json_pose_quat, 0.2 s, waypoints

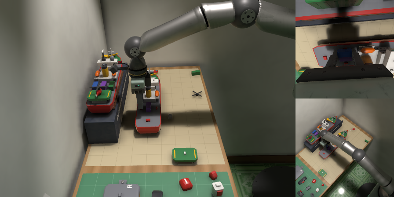R 747 18 82, -1 0 -100, 1 -100 0, 41. Camera 660 850 649, 6 -83 -55, -100 -3 -6
{"arm": {"position": [0.747, 0.018, 0.082], "rotation": [0.000, 1.000, 0.006, -0.003], "gripper": 0.041}}

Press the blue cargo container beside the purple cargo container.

{"arm": {"position": [0.748, 0.018, 0.078], "rotation": [-0.002, 1.000, -0.002, -0.004], "gripper": 0.036}}
